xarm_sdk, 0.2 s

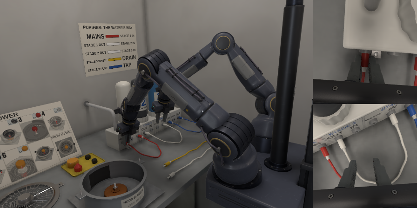R 556 -22 123, 34 -12 -93, -35 -94 0, 31. L 625 174 48, 32 0 -95, 0 -100 0, 13. Base. Camera -203 792 528, 67 -69 -27, -73 -68 -6
right.set_servo_cartesian([555.8, -21.6, 122.6, -179.9, -21.5, -20.2])
right.set_gripper_position(241)
left.set_servo_cartesian([625.0, 174.2, 48.4, -179.8, -18.5, -0.3])
left.set_gripper_position(103)
base.move(0.0, 0.0, 0.0)

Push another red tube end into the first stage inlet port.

right.set_servo_cartesian([556.3, -21.7, 122.3, -179.9, -21.4, -20.2])
left.set_servo_cartesian([629.8, 174.3, 49.5, -179.9, -20.0, -0.2])
left.set_gripper_position(0)
base.move(0.3, 0.0, 0.0)
